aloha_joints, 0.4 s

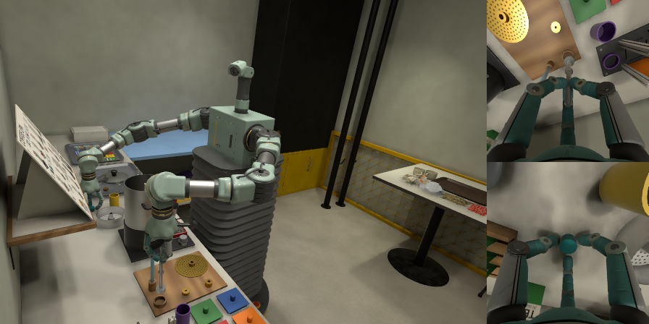R joints 72 35 -94 53 -117 82 95, 600 -346 784, 0 0 -100, 16 99 0, 38, tips 0 -27 147, 24 14 146, -23 13 146. L joints 84 47 -85 78 -129 109 87, 570 345 953, 0 0 -100, -2 100 0, 4, tips 0 11 145, 8 -5 146, -9 -5 146. Torso joints 398. Base. Camera 909 1035 1573, -63 -69 -35, -77 63 12
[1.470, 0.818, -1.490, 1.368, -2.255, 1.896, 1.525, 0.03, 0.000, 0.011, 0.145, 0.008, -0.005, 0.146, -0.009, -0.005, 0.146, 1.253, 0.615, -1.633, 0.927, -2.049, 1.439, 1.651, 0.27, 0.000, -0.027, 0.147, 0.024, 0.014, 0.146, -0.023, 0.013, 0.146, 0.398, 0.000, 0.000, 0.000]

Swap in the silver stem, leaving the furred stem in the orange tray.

[1.470, 0.819, -1.490, 1.369, -2.255, 1.897, 1.526, 0.00, -0.002, -0.001, 0.139, -0.005, 0.002, 0.138, 0.006, 0.005, 0.136, 1.469, 0.715, -1.676, 1.144, -2.068, 1.649, 1.662, 0.27, 0.000, -0.027, 0.147, 0.025, 0.014, 0.146, -0.023, 0.014, 0.146, 0.398, 0.000, 0.000, 0.000]
